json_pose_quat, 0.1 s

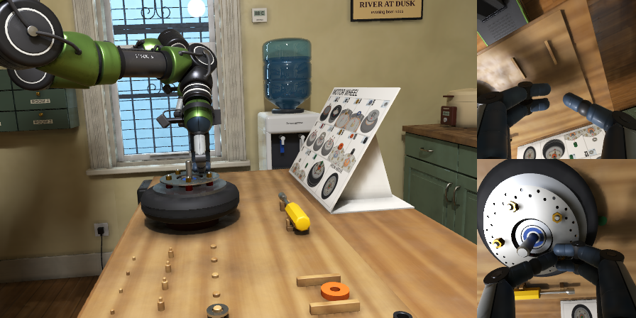R 469 18 106, 0 -1 -100, -1 100 -1, 0, tips 0 -7 128, 12 5 129, -12 5 129. L 444 359 169, 0 0 -100, 49 87 0, 16, tips 0 17 129, 12 -16 131, -12 -16 131. Base. Camera 486 -800 284, 7 98 -18, 100 -8 -4
{"right": {"position": [0.469, 0.018, 0.106], "rotation": [0.000, -0.006, 1.000, -0.003], "gripper": 0.000, "thumb": [0.000, -0.007, 0.128], "index": [0.012, 0.005, 0.129], "middle": [-0.012, 0.005, 0.129]}, "left": {"position": [0.444, 0.359, 0.169], "rotation": [0.000, -0.256, -0.967, 0.001], "gripper": 0.016, "thumb": [0.000, 0.017, 0.129], "index": [0.012, -0.016, 0.131], "middle": [-0.012, -0.016, 0.131]}, "base": [0.000, 0.000, 0.000]}

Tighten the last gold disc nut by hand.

{"right": {"position": [0.470, 0.021, 0.108], "rotation": [0.002, -0.205, 0.979, 0.001], "gripper": 0.007, "thumb": [0.000, -0.013, 0.130], "index": [0.012, 0.012, 0.131], "middle": [-0.012, 0.012, 0.131]}, "left": {"position": [0.444, 0.360, 0.169], "middle": [-0.012, -0.015, 0.131]}}
